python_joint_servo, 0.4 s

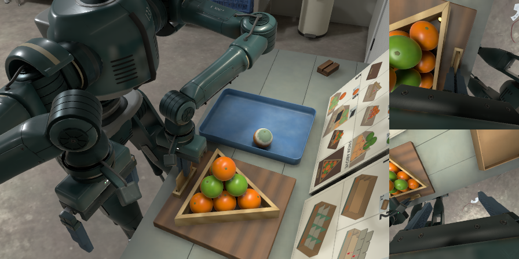R joints 101 81 -73 116 -75 114 -141, 342 -377 278, 0 0 -100, 0 -100 0, 110. L joints 88 -4 -99 101 -93 82 19, 300 -102 77, 0 1 -100, -100 -7 0, 3. Torso joints 385. Base. Camera 648 -583 781, -39 61 -69, 86 50 -5
right.servo_j([1.766, 1.406, -1.276, 2.021, -1.313, 1.989, -2.466])
right.gripper.move(0.110)
left.servo_j([1.540, -0.068, -1.720, 1.760, -1.628, 1.439, 0.334])
left.gripper.move(0.003)
torso.move(0.385)
base.move(0.000, 0.000, 0.000)

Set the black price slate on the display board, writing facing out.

right.servo_j([1.765, 1.406, -1.277, 2.020, -1.314, 1.989, -2.467])
left.servo_j([1.529, -0.069, -1.733, 1.754, -1.641, 1.430, 0.332])
left.gripper.move(0.000)
